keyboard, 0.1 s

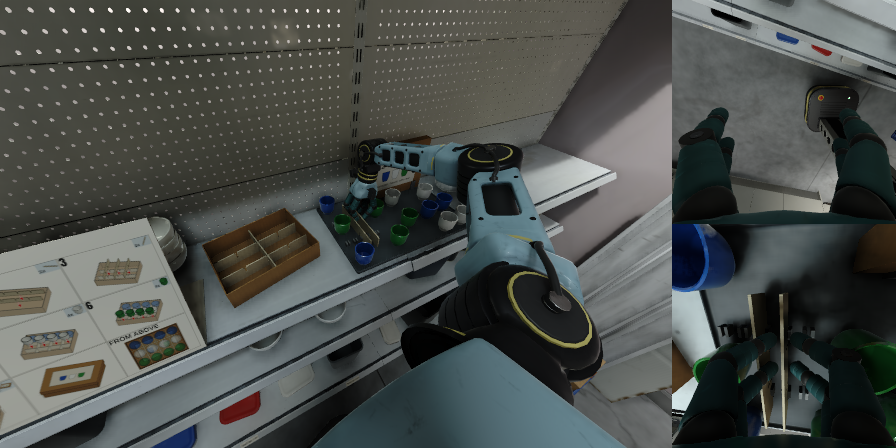R 76 501 581, -13 99 -6, 89 14 43, 12, tips 18 -15 131, 19 14 131, -19 15 131, -19 -14 131. L -521 418 -162, 0 100 0, 74 0 67, 112, tips 19 66 131, 19 -66 131, -19 -66 131, -19 66 131. Base. Head -42 43. Camera 543, 0 69 73, 100 0 0

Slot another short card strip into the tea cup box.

R> x6 thumb 0 4 0 index 0 -5 0 middle 0 -4 0 ring 0 4 0
